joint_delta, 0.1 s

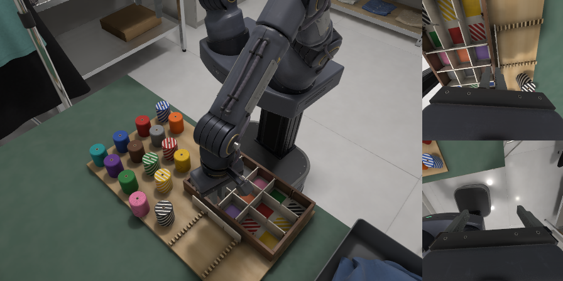R joints -10 -13 -13 121 -24 73 5, 281 -301 261, 0 0 -100, 0 -100 0, 110. L joints -5 42 -24 83 -5 53 72, 533 313 104, 0 0 -100, 99 -15 0, 10. Torso joints 502. Base. Camera 806 611 780, -43 -49 -76, -75 66 -1

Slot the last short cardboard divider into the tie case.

L508534485458527508561500 B500500500
